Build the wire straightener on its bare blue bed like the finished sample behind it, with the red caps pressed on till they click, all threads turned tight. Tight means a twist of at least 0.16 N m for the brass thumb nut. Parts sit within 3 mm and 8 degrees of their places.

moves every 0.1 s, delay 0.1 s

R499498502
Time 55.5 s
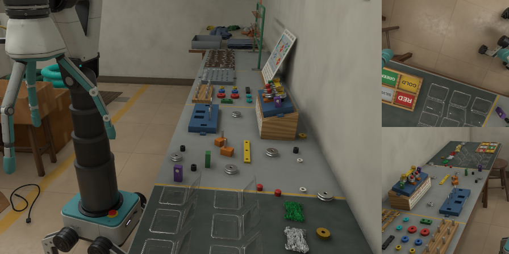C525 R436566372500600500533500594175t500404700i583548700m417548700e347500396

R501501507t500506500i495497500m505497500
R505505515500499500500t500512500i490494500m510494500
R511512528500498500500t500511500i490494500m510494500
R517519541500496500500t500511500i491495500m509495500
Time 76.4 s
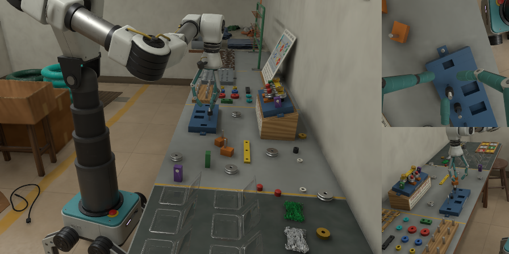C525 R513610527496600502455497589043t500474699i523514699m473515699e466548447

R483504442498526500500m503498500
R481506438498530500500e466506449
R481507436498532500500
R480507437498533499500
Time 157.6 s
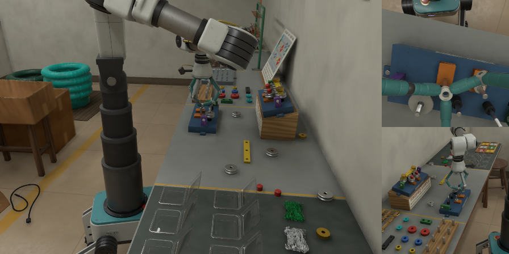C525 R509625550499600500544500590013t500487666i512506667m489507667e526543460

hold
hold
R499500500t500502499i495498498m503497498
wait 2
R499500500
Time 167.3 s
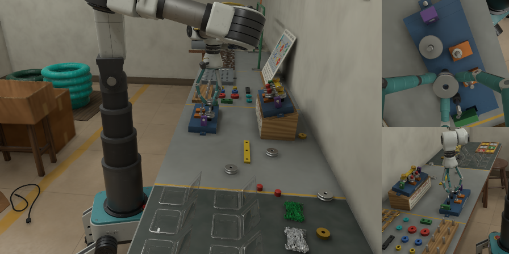C525 R519617556499600501453499588034t500478698i520512699m478512699e531531465

hold
R499499501
R499500500
R499502500
R499504500t500517496m526487491
R499507501
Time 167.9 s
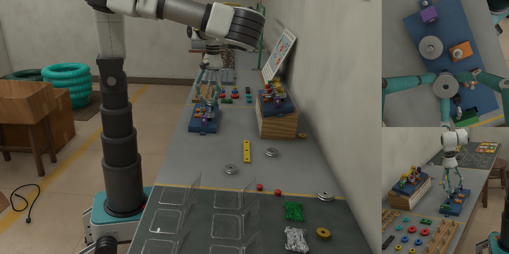C525 R519618555499600501453499588034t500478698i520512699m479512699e531531465

R499511501
R498516501
R499519501
R499515501
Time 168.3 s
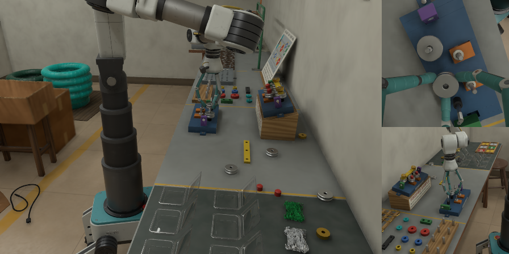C525 R519623555499600501453499588034t500478699i520512699m480513699e530534466

hold
Rt500517495m524486491
hold
hold
Rt500509498i487493496m512493496
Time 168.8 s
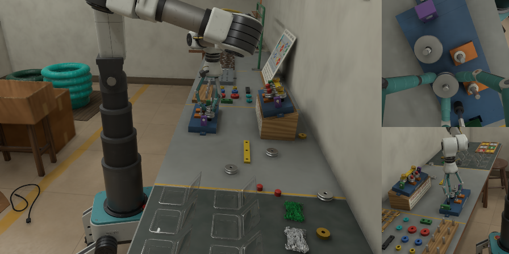C525 R519625556499600501453499588034t500477699i520512699m479513699e530535466

R499497501t500500501i500500501m500500501
R499489500t500499500i501500500m499500500
R500480500t500499500i501501500m499501500
R502471496t500498499i501501499m499501499
R505468492t500497500i502501500m498501500
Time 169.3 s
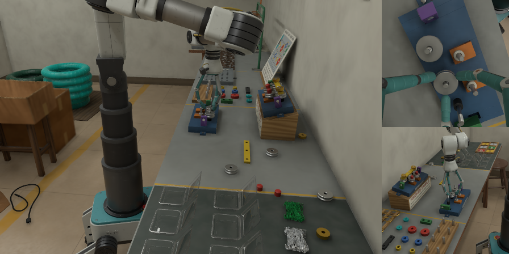C525 R519620555499600501453499588038t500475699i522513699m478514699e530533465

R510471484t500491500i507504500m493504500e501479481
R515476478t500490500i508505500m492504500e499479475
R519483470t500493500
R524489464m497501500
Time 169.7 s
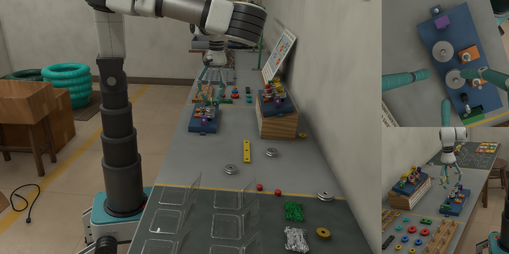C525 R524611548499600501452499588058t500465699i530518699m470518699e530526457

R529496457499500500500
R533500452
R536502448
R537503445
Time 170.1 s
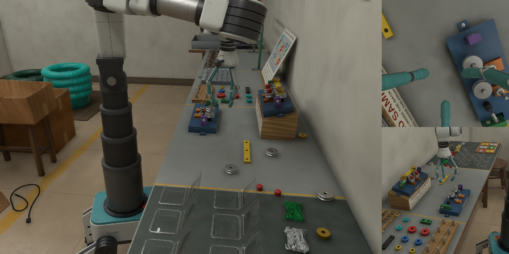C525 R534611533499600501452499588059t500464699i531518699m469518699e525523442

R538504444e479490456
R537504444
R537504444
R537504445500500499500
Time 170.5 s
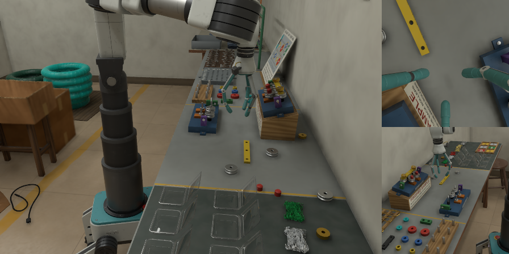C525 R547613513499600501452499588059t500464699i531518699m469518699e518520428

R537504446
R535505448
R531507453499500499500
R527511459e489497486
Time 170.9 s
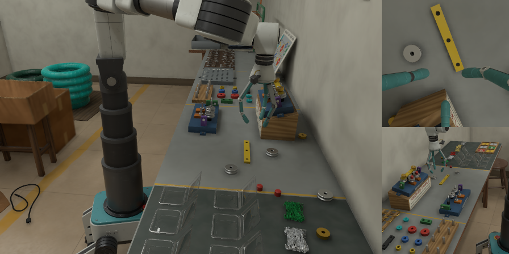C525 R559615495499600501452499588059t500464699i531518699m469518699e511519419

R523516466e493501492
R519520473
R513526480
R509529486
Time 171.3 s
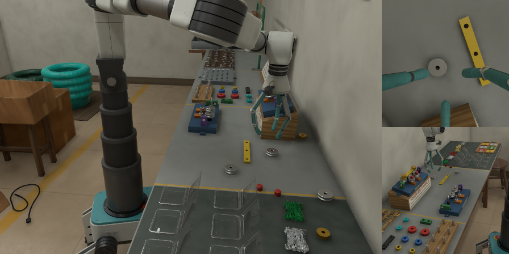C525 R566621484499600500452499588059t500464699i531518699m469518699e509520418

R504529493
R502526497
R499517500
hold
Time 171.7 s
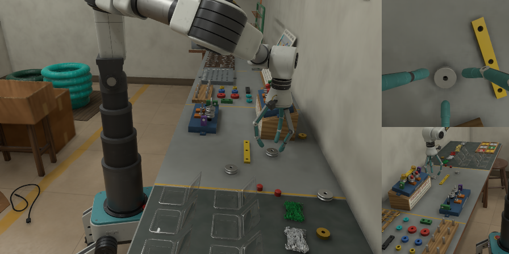C525 R567631482500600500452500588059t500464699i531518699m469518699e509524419

hold
hold
hold
hold
R498505500t500504500i496497500m504498500
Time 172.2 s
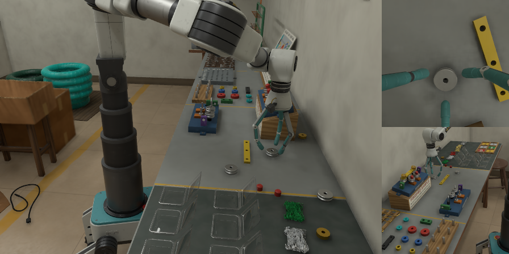C525 R567631482500600500452500588059t500464699i531518699m469518699e509525419

R498511499
R498513499t500504500i496498500m504498500
R499509500t500504500i496498500m504498500
R499504501t500504500i496498500m504498500
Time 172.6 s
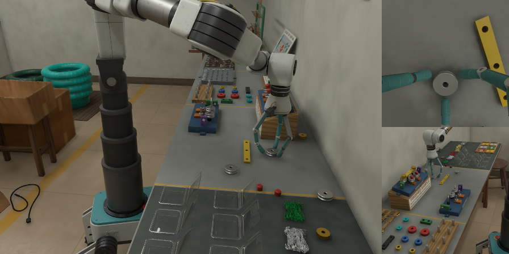C525 R567635482500600500452500588048t500470699i526515699m474515699e509526419

Rt500504500i496498500m504498500
Rt500504500i496498500m504498500
Rt500504500i496498500m503498500
Rt500504500i496498500m503497500
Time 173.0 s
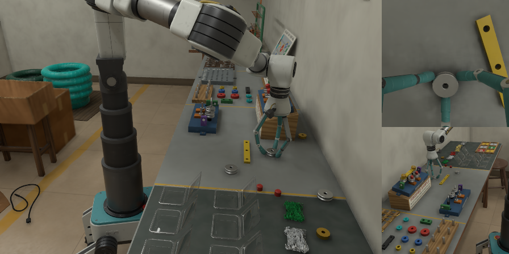C525 R567636482500600500452500588038t500475699i522513699m478513699e509527420

Rt500502500i496498499m504497499
Rt500509497i487492496m513492496
Rt500517495i479487492m522488492
Rt500518494i477486491m524487491
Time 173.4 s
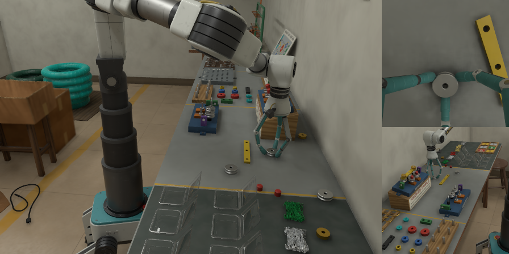C525 R567636482500600500452500588034t500477699i520512699m479512699e509527420

hold
hold
hold
R499489501
R498479501
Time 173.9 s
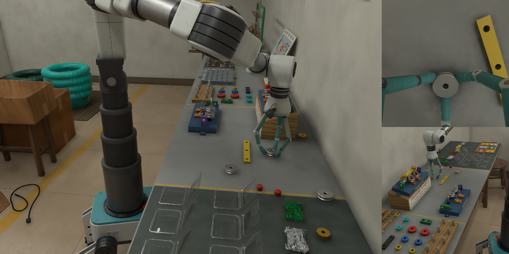C525 R567636482500600500452500588033t500477698i520512699m480512699e509526419

R498468503e498486494
R496462506e499482494
R494462511
R490465516
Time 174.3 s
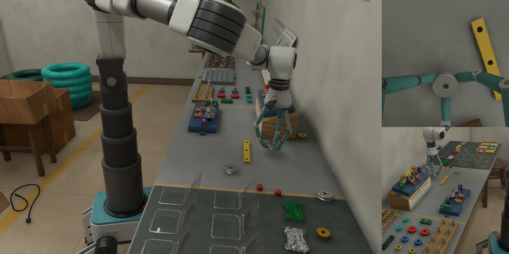C525 R566626483500600500452500588033t500477698i520512699m480512699e509521418

R486471523
R484475529
R481481535
R478486540
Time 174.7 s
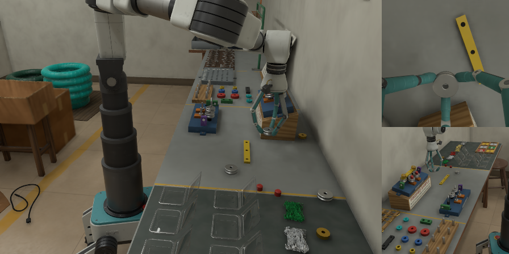C525 R562617490500600500452500588033t500477698i520512699m480512699e511519419

R474490547
R470493554e518503525
R468495559e520503529
R466495561
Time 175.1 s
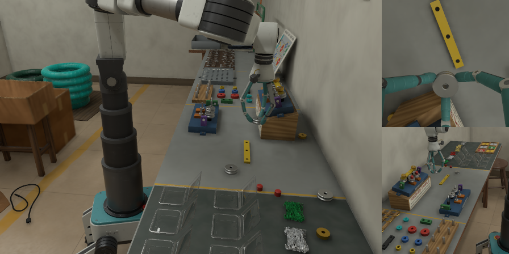C525 R554614506500600500452500588033t500477698i520512699m480512699e517520427

R466495561
R466495560501500501500
R467495560
R466495560e518508546
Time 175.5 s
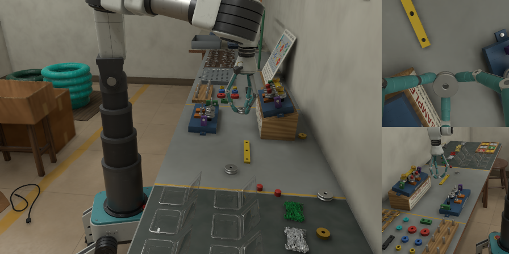C525 R544613527500600500452500588033t500477698i520512699m480512699e525523441

R466495561e518505552
R466495561
R467496561
R467496560i477485491m524487491
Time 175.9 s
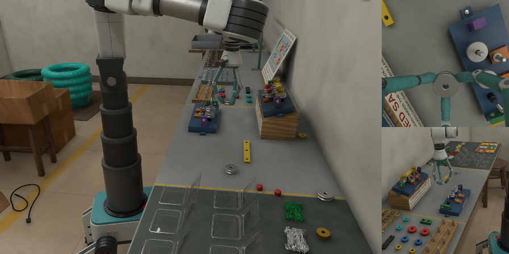C525 R533611547499600500452499588033t500477698i520512699m480512699e531525459

R468498557
R471500551
R478504538
R485506525
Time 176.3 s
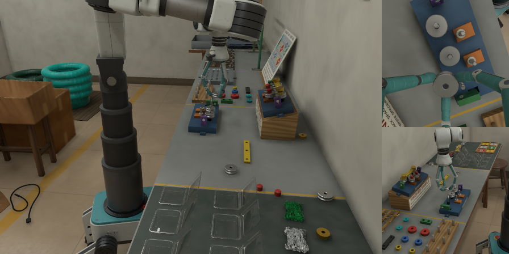C525 R524611566499600500453499588033t500477698i520512699m480512699e533528477

R492505512
hold
hold
hold
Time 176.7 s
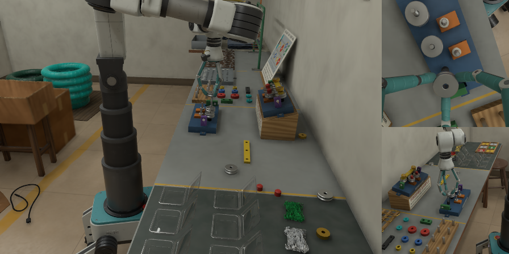C525 R521613571499600501453499588033t500477698i520512699m480512699e533529480

R500500500
R500501500
R500503500
R499504501
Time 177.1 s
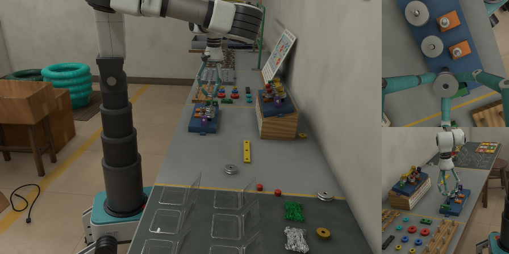C525 R521614570499600501452499588033t500477698i520512699m480512699e533530480

R499506501
R499509501
R499516501
R499522501
